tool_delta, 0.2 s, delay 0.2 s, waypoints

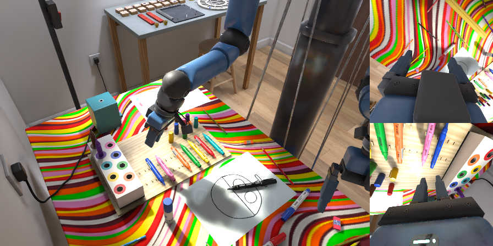R -100 609 590, -35 94 1, -47 -17 -87, 23. L 314 462 256, -15 94 -31, -91 0 42, 94. Base. Camera 711, 0 67 74, 100 0 0

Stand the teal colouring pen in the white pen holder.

R542453489504528518500 L500500499 B500500500
